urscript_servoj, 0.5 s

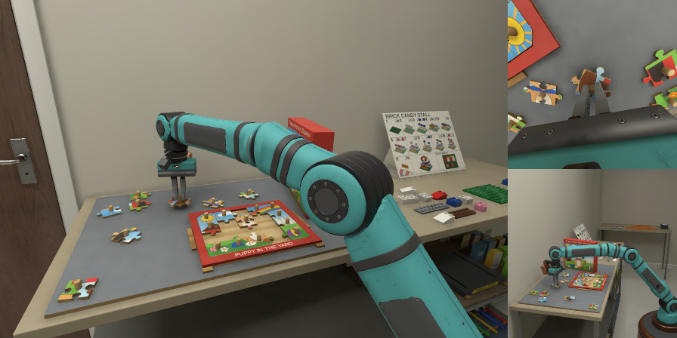R joints -45 36 54 0 89 40, 726 664 44, 0 0 -100, -9 100 0, 10. Camera -70 429 400, 95 0 -31, 0 -100 1
servoj([-0.7842, 0.6295, 0.9487, -0.0007, 1.5598, 0.6969])
rq_move(231)

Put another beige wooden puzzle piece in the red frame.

servoj([-0.7695, 0.3991, 1.2630, -0.0028, 1.4759, 0.2082])
rq_move(254)
